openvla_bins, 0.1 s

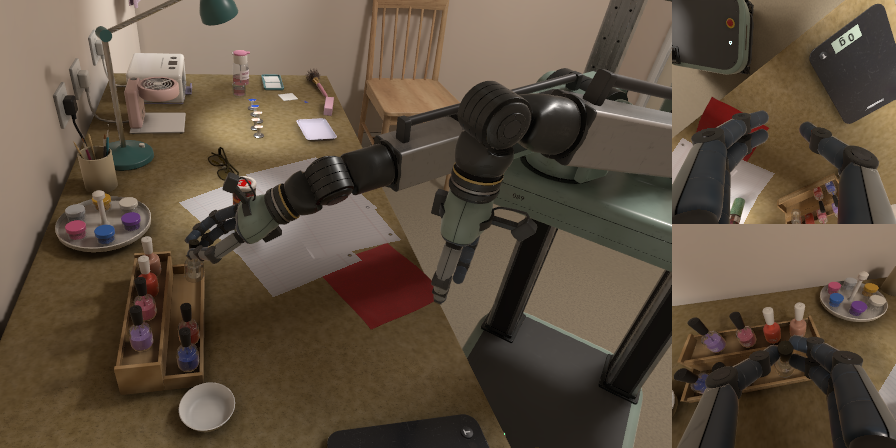R -224 38 829, -87 42 24, -6 -59 81, 8, tips 0 -12 145, 12 13 146, -12 12 146. L 152 79 705, -9 81 58, -45 49 -75, 34, tips 0 26 146, 12 -25 147, -12 -25 147. Camera 656, 8 -81 -58

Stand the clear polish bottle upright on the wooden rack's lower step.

127 130 129 128 129 128 0 128 128 128 128 128 128 128 128 128 128 128 128 128 128 128 68 128 128 128 128 128 128 128 128 128
